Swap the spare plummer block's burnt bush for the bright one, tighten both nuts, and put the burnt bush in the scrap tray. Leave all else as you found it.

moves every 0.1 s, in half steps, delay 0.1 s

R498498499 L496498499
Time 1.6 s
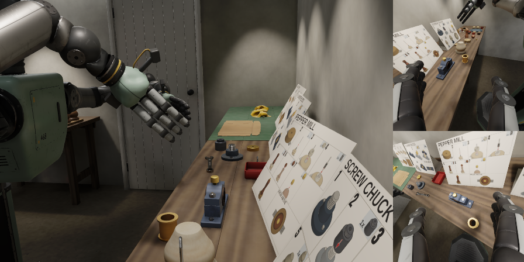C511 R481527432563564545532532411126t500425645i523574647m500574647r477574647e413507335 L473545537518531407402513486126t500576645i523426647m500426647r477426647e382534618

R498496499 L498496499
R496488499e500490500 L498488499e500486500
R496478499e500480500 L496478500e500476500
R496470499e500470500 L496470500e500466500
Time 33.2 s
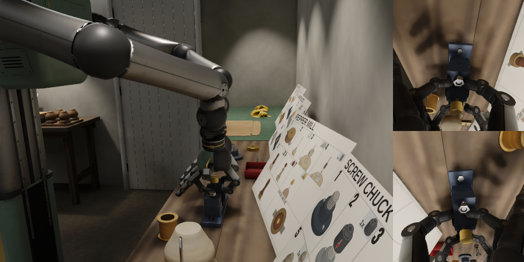C511 R511589459504598521402500520022t500481628i523603629m500521631r477603629e456493397 L513589481496598479598499479020t500520629i523397629m500482630r477397629e488494559

R494500467m500496499
R502498468m500494498
R503496475m500493498
R479496494m500493497
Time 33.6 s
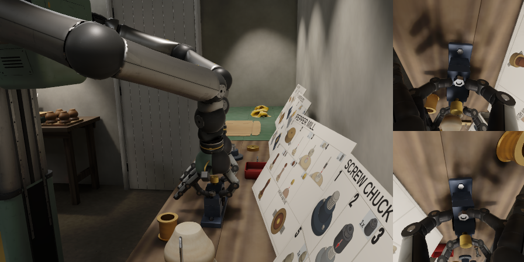C511 R510589454504598520402500520023t500481628i523603629m500521632r477603629e454492394 L513589481496598480598499479020t500520629i523397629m500482630r477397629e488494559

R452498513m500494498
R464500520m500499500
R494498521m500502501
R503498529t500501500
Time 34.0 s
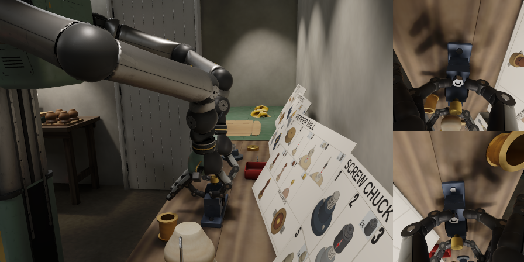C511 R505589455505598520402500521018t500480629i523603629m500515630r477603629e453493392 L513589480496598480598499479020t500520629i523397629m500482630r477397629e488494559

R501498535
R492498536
R489498528t500505499m500501500
R512498507t500506498
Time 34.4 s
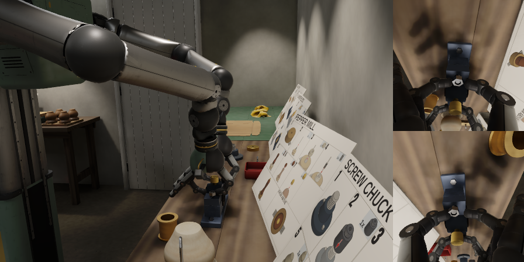C511 R506589460505598521402500521022t500477630i523603629m500517630r477603629e454494395 L513589480496598480598499479020t500520629i523397629m500482630r477397629e488494559

R539498488
R532498480t500502499
R504500478t500499500
R491500473
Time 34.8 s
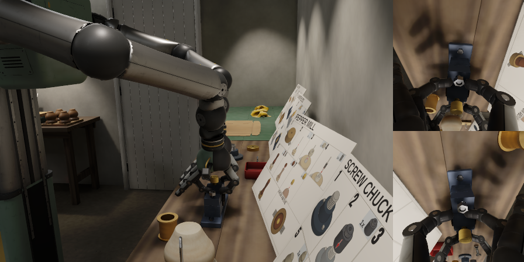C511 R511589460504598521402500520019t500482629i523603629m500518631r477603629e456493398 L513589481496598479598499479020t500520629i523397629m500482630r477397629e488494559

R495500470
R504498474m500495498
R506496481
R477496497m500495498
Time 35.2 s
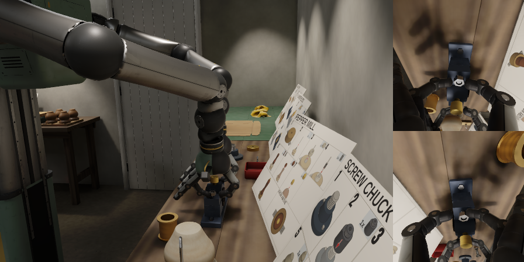C511 R511589453504598521402500520021t500481629i523603629m500519631r477603629e454493394 L513589480496598480598499479020t500520629i523397629m500482630r477397629e488494559

R449498514m500498500
R464500520m500500501
R494498521m500501501
R504500527
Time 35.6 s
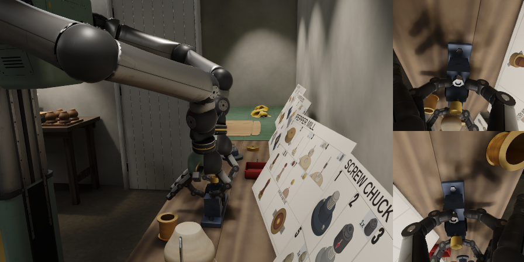C511 R505589455505598520402501520019t500480629i523603629m500517630r477603629e452494392 L513589480496598480598499479020t500520629i523397629m500482630r477397629e488494559

R501500535m500501500
R491498533t500503499
R485496522
R496498500t500505499
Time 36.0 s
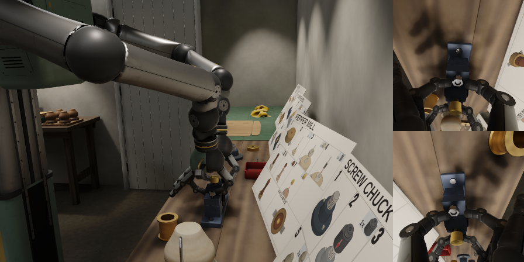C511 R506589460504598521402500520023t500477630i523603629m500517631r477603629e454494395 L514589480496598480598499479020t500520629i523397629m500482630r477397629e488494559

R510500480t500505498
R513500477t500505498
R506500485
R500500494
